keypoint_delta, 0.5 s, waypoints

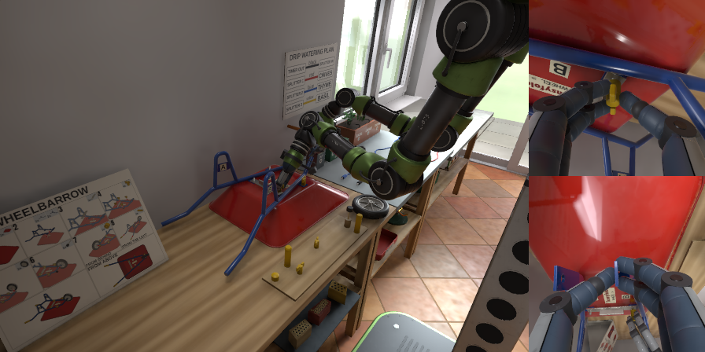R 205 555 1230, -25 93 -28, 75 0 -66, 0, tips 0 -7 144, 12 7 146, -12 6 146. L 59 593 1017, -35 93 15, -37 1 -93, 5, tips 0 10 145, 12 -13 146, -12 -12 146. Base. Camera 730, 0 48 88, 100 -1 0

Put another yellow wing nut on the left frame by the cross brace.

R500499500497501504503501498t500527483i500475485m500477487 L500505501502500502498501492t500485493i500512495m500511496 B500500500
